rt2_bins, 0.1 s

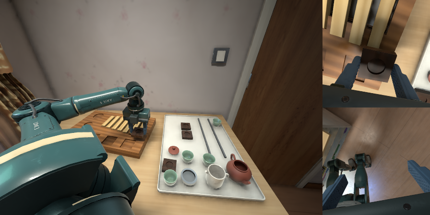R 336 -344 1114, 0 0 -100, 0 -100 0, 110. L 303 491 889, 1 5 -100, 66 -75 -3, 55. Base. Head 50 29. Camera 88 69 1269, 57 67 -48, 76 -65 0

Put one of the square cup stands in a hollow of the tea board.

0 128 128 128 128 128 128 0 115 142 128 130 128 127 150 128 128 128 128 128
